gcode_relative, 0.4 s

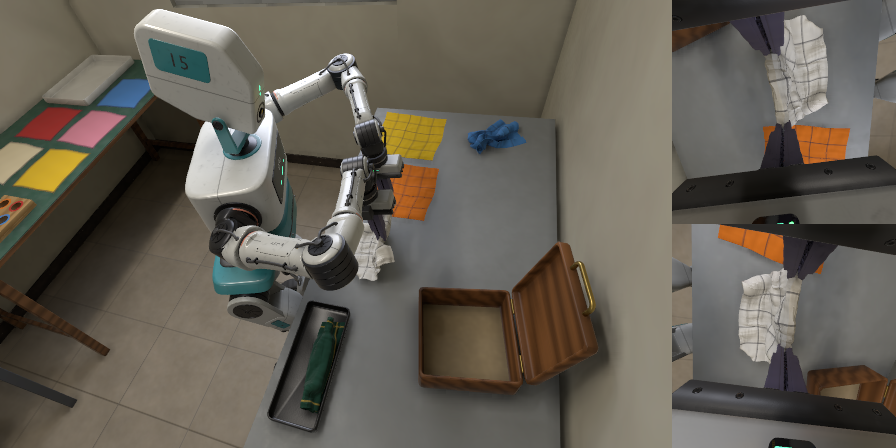R 398 -122 137, 17 -5 -98, 94 -29 18, 2. L 436 3 137, 17 -6 -98, -94 29 -18, 2. Base. Camera 380 -800 1052, -9 63 -77, 99 -3 -15

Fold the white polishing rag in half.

T1 G91 G1 X33.7 Y-2.1 Z-33.5 A-1.8 B-4.8 C0.1 S1.3
T2 G91 G1 X33.7 Y-1.4 Z-33.8 A-1.4 B-5.0 C0.0 S0.2
